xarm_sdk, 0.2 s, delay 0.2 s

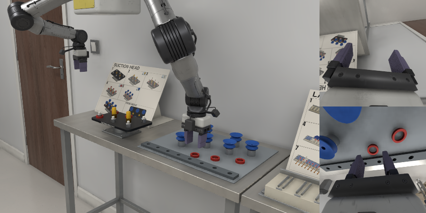R 191 -375 58, 0 0 -100, 30 -95 0, 48. L 24 475 231, 0 0 -100, 0 100 0, 94. Base. Camera -477 -1253 489, 49 83 -26, 86 -50 1
right.set_servo_cartesian([191.5, -375.1, 58.0, -179.9, 0.1, 17.4])
right.set_gripper_position(433)
left.set_servo_cartesian([24.4, 474.9, 231.4, 180.0, 0.0, -180.0])
left.set_gripper_position(850)
base.move(0.0, 0.0, 0.0)

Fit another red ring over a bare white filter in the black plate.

right.set_servo_cartesian([191.1, -375.4, 50.8, -180.0, 0.0, 17.3])
left.set_servo_cartesian([24.4, 474.6, 231.3, 180.0, 0.0, -180.0])
